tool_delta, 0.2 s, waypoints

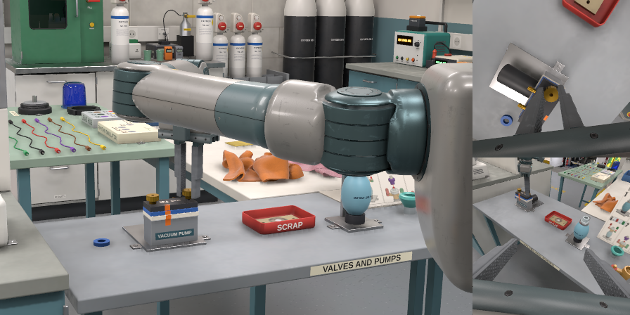R 474 292 1551, -74 51 44, 53 3 85, 128. L -98 453 1694, 0 100 0, 90 0 -43, 25. Base. Camera 568, 0 22 98, 100 -2 0

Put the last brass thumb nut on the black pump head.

R500500500500500500500 L501500502500500575490 B500500500
